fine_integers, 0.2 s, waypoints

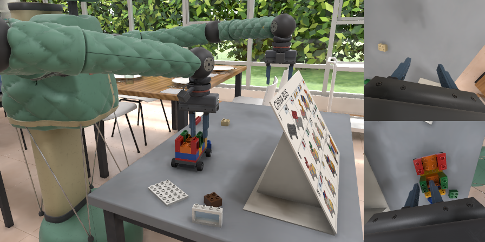R 675 -301 839, 1 -1 -100, -100 3 -1, 26. L 897 102 927, 0 0 -100, 100 -4 0, 67. Base. Camera 874 -1083 1154, -29 90 -32, 95 30 -2
67500,-30066,83906,21878,-22525,188,2631,89679,10195,92657,22596,21770,32,6739,0,0,0

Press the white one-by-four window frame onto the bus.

67520,-30035,84938,21880,-22525,185,2631,89675,10206,92629,22596,21770,31,6739,1,-1,1
